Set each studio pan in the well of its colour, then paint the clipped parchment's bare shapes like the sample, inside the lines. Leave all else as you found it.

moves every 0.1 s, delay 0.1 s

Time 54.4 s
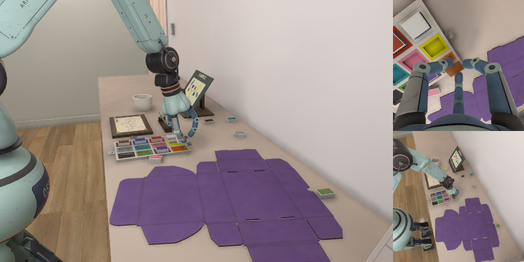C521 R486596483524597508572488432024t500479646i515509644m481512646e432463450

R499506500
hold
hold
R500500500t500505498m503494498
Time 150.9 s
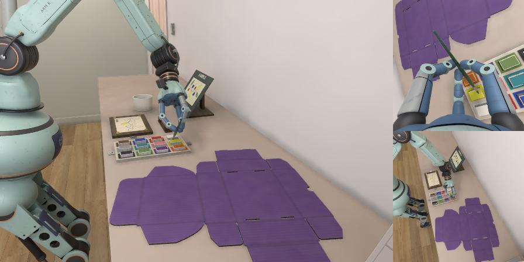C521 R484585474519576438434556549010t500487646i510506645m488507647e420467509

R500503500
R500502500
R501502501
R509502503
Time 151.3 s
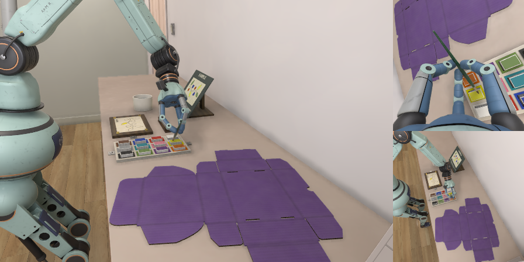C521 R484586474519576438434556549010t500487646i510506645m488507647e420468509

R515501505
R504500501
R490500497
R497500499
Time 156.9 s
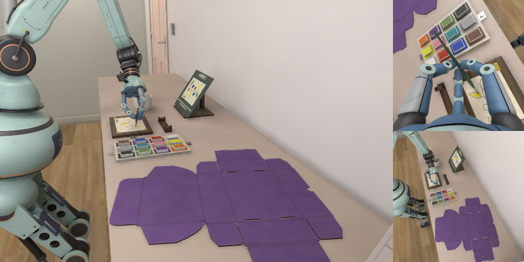C521 R445588514519576438434556549010t500487646i510506645m488507647e405460531

R506500498
R506500499
R506500500
R507500501
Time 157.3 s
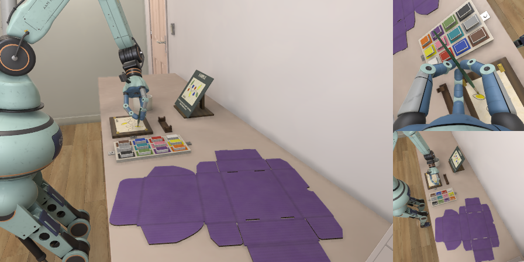C521 R447588513519576438434556549010t500487646i510506645m488507647e406461530

R507500501
R506500501
R505500502
R501500502
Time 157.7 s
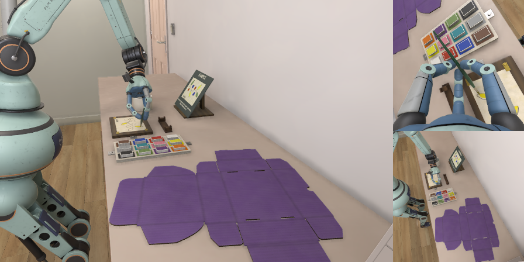C521 R450588514519576438434556549010t500487646i510506645m489507647e407462530

R497500502
R495500503
R494500504
R494500504
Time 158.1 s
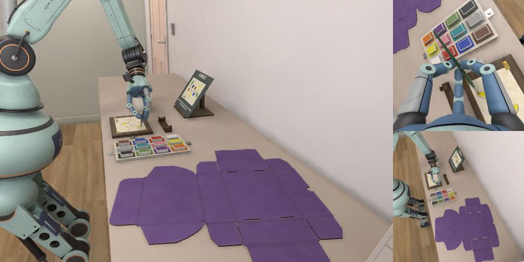C521 R449588515519576438434556549010t500487646i510506645m489507647e406462531

R494500502
R494500501
R494500501
R494500500
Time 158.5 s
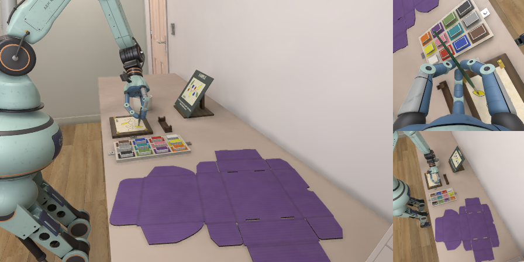C521 R446588516519576438434557549010t500487646i510506645m488507647e405461532

R495500499
R496497499
R498494501
hold
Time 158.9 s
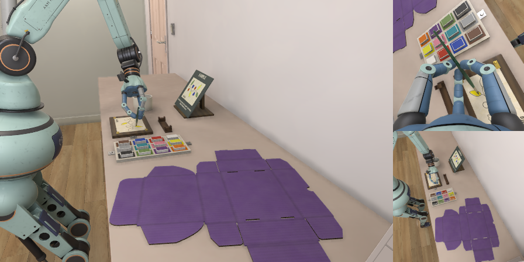C521 R444587516519576438434557549010t500487646i510506645m488507647e403460531

R500499500
hold
hold
R500493501
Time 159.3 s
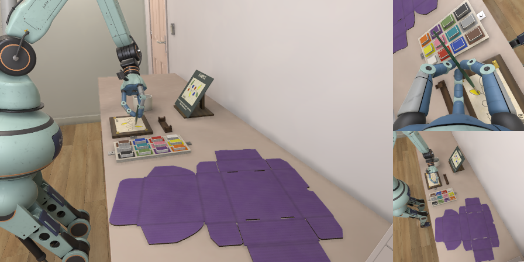C521 R444586516519576438434556549010t500487646i510506645m488507647e403460531

R500485503
R499476513499500499500
R498471524498500499500
R497472538497500499500
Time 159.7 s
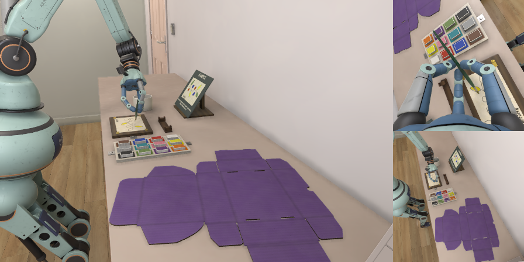C521 R444578520520576438434558549010t500487646i510506645m488507647e397455530

R496479546496501500500
R496486552496501500500
R497491553497500499500
R497494553497500499500
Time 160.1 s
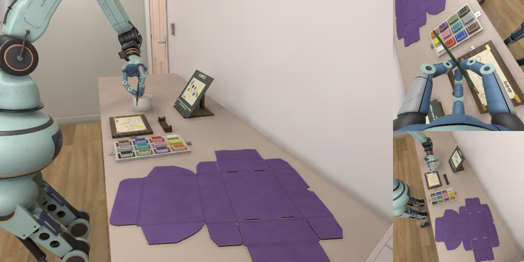C521 R442570540520572434435561546010t500487646i510506645m488507647e395458540

R496497553497500499500
R496499553497500499500
R496499554497500499500
R496500554496500499500
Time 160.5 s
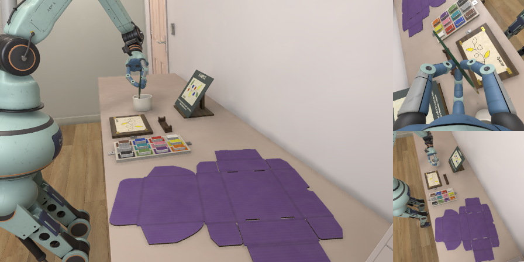C521 R441568563521568430436564543010t500487646i510506645m488507647e395468554

R496502553496500499500
R497506550
R497511545498500499500
R499521527
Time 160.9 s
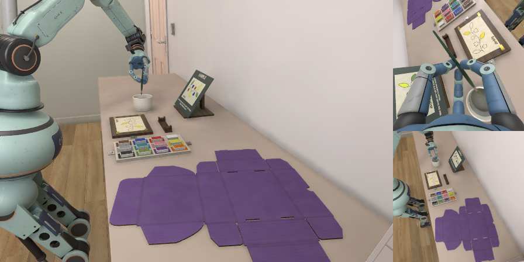C521 R439569586522565427437567540010t500487646i510506645m488507647e395482568

R500528509
R501523500
R500515498
R494507495
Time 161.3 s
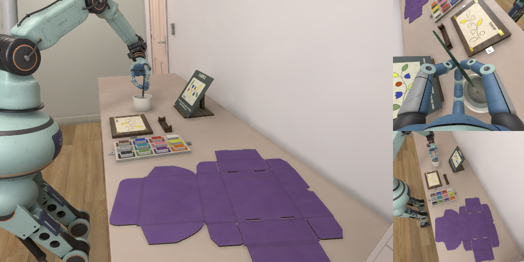C521 R439579591522564426437567539010t500487646i510506645m488507647e396489572

R491502492
R500500494
R511500498
R516500504
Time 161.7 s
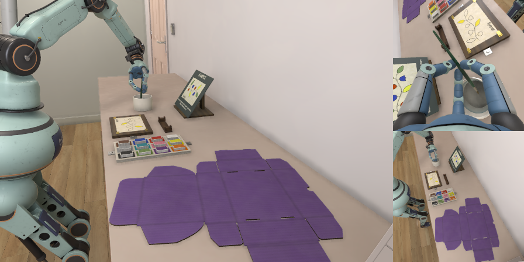C521 R438580588523564426437567539010t500487646i510506645m488507647e396488571

R513500508
R501500506
R489500502
R484499496
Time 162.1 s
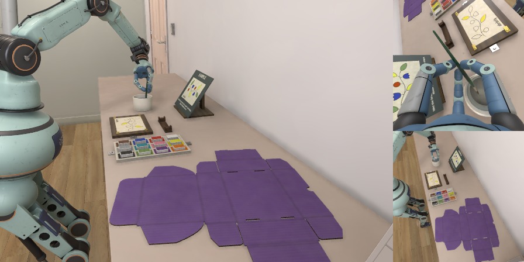C521 R441580591522564426437567539010t500487646i510506645m488507647e396490572

R487500492
R499500494
R511500498
R516500504
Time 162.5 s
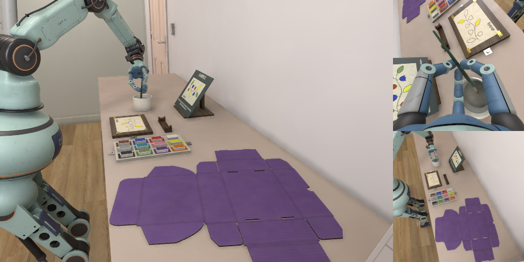C521 R438580588523564426437567539010t500487646i510506645m488507647e396488571

R512500507
R500500506
R489501502
R485500496
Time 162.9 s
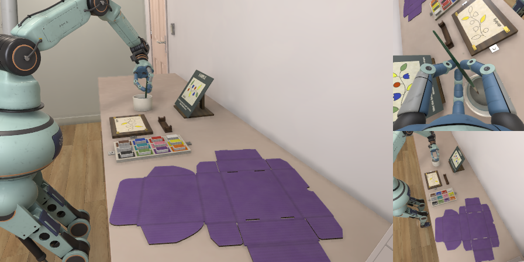C521 R440580591522564426437567539010t500487646i510506645m488507647e396490572

R488500492
R499500494
R511500499
R515500504
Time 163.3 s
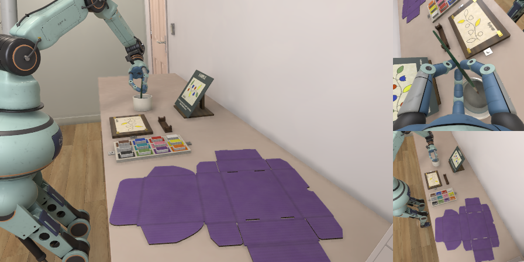C521 R438580588523564426437567539010t500487646i510506645m488507647e396488571

R512500507
R501500506
R490500503
R490499501
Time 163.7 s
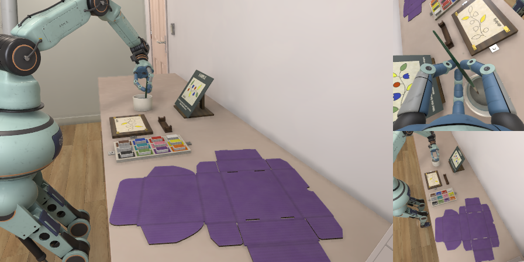C521 R441580591522564426437567539010t500487646i510506645m488507647e396490572

hold
hold
hold
R500494500
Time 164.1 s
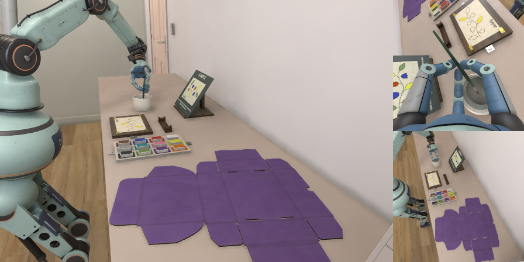C521 R439580591523564426437567539010t500487646i510506645m488507647e396490572

R500486499
R501475494
R503469486
R506478470501500500500
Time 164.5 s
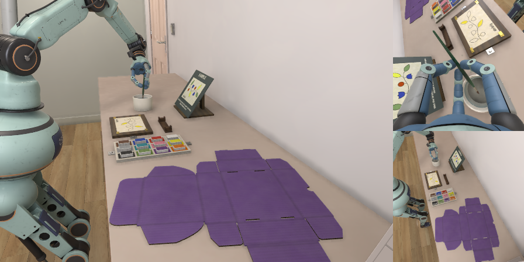C521 R439572589523564426437567539010t500487646i510506645m488507647e395482568

R509490455502500501500
R510496448502500501500
R510498447
R510499447501500500500
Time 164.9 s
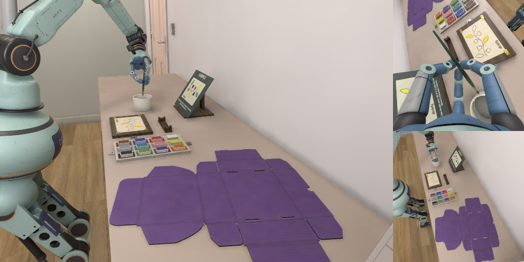C521 R443568570522566428437566541010t500487646i510506645m488507647e396469555

R510500448502500501500
R510500448502500501500
R510500447502500500500
R510501447
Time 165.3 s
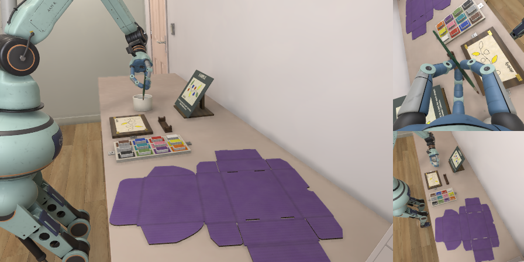C521 R447568546522568430436564543010t500487646i510506645m488507647e397461541

R510501449501500501500
R510501448502500501500
R510500448
R510500447501500500500
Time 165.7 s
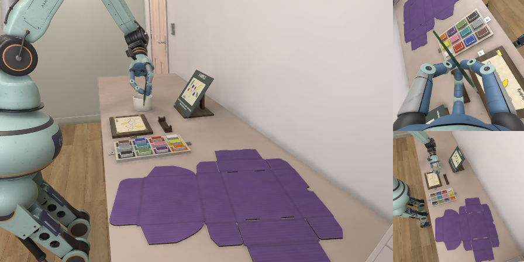C521 R452569524521571432435562545010t500487646i510506645m488507647e398455529

R510501448502500500500
R510501447
R510501447501500500500
R510502447501500501500
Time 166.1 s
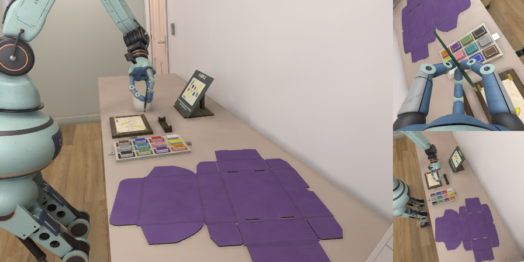C521 R456569501521572434435561546010t500487646i510506645m488507647e398452519

R510502448502500501500
R510504449
R510507448501500500500
R510511450501500500500
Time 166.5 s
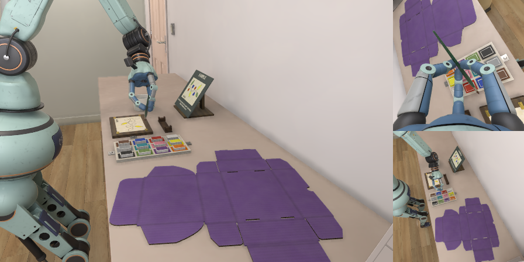C521 R460571478519575436434558548010t500487646i510506645m488507647e401452509

R510515453501500500500
R508519461501500500500
R506521472501500500500
R504518484
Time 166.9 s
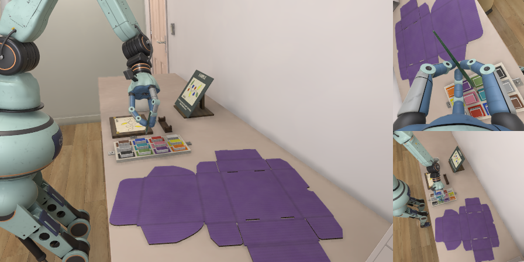C521 R464578459519576438434556550010t500487646i510506645m488507647e408457502

R502515492
R501510498
R501507499
R500505500
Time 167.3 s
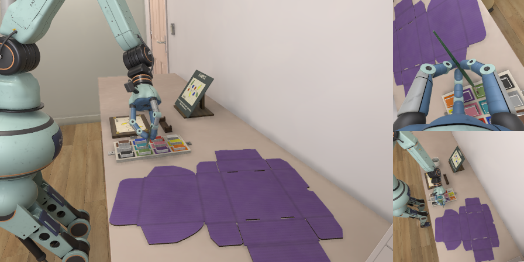C521 R465584456519576438434557550010t500487646i510506645m488507647e412460500

R500504500
R500503500
R500502500
R500502500
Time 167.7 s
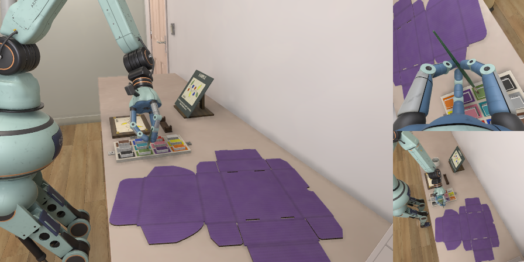C521 R465586456519576438434557550010t500487646i510506645m488507647e413461500

R498502500
R491502497
R486501496
R497500499
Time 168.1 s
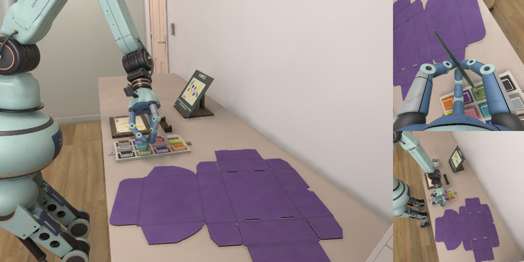C521 R462587455519576438434557550010t500487646i510506645m488507647e412460500

R509500503
R503500501
R491500497
R497500499
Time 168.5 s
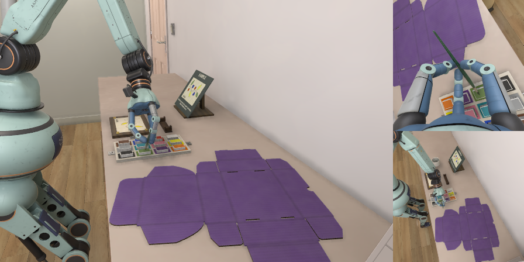C521 R462586455519576438434557550010t500487646i510506645m488507647e412460500

R509500503
R503500501
R489499497
R487495499
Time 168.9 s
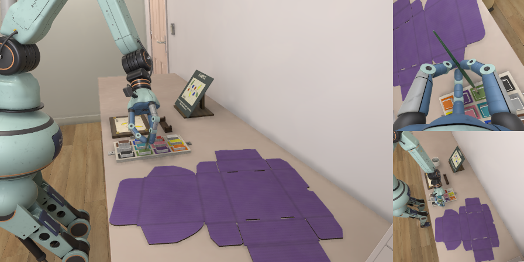C521 R462586455519576438434557550010t500487646i510506645m488507647e412460500

R492492507
R494491521
R492492534
R489494543
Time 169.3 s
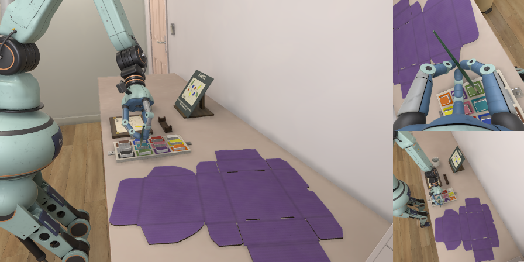C521 R458583461519576438434557549010t500487646i510506645m488507647e408457504

R487496549
R487498550
R487499549
R487500550
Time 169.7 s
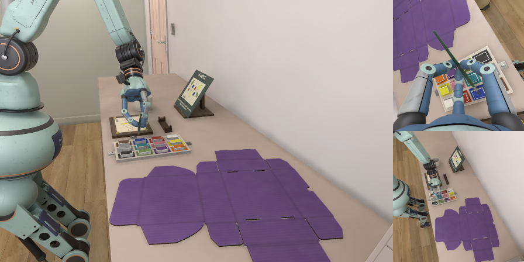C521 R453581482519576438434557549010t500487646i510506645m488507647e404455514

R487501550
R487501551
R486501551
R487501551
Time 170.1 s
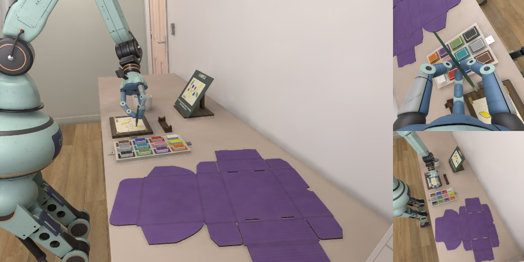C521 R447581504519576438434557549010t500487646i510506645m488507647e401456525

R487502550
R487503551
R488503548
R489504542
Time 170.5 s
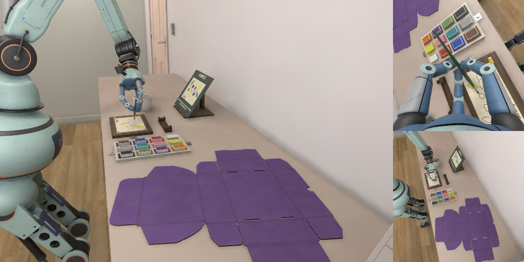C521 R441582525520576438434557549010t500487646i510506645m488507647e399459535

R491505535501500500500
R494507525
R497508515
R498508506
